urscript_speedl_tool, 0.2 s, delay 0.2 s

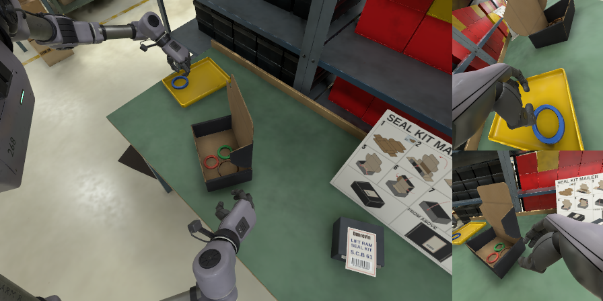R -36 665 249, -31 70 64, 85 -10 52, 29, tips 15 25 124, 23 70 125, 5 69 125, -13 69 122, -33 70 109. L -238 760 865, 4 100 -2, -87 5 49, 14, tips 15 -26 109, 23 -66 110, 5 -44 74, -11 -40 66, -27 -38 60. Base. Camera 841, -5 85 52, 100 6 0

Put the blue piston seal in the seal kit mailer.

speedl(in_tool([0.000, 0.000, 0.000, 0.00, 0.00, 0.00]), a=5) # right
rq_move(176) # right
set_thumb([0.000, 0.000, 0.000]) # right
set_index([0.000, 0.000, 0.000]) # right
set_middle([0.000, 0.000, 0.000]) # right
set_ring([0.000, 0.000, 0.000]) # right
set_little([0.000, 0.000, 0.000]) # right
speedl(in_tool([-0.008, 0.005, 0.095, 0.00, 0.00, 0.00]), a=5) # left
rq_move(218) # left
set_thumb([0.000, 0.000, 0.000]) # left
set_index([0.000, 0.000, 0.000]) # left
set_middle([0.000, 0.000, 0.000]) # left
set_ring([0.000, 0.000, 0.000]) # left
set_little([0.000, 0.000, 0.000]) # left
set_base([0.000, 0.000, 0.00])
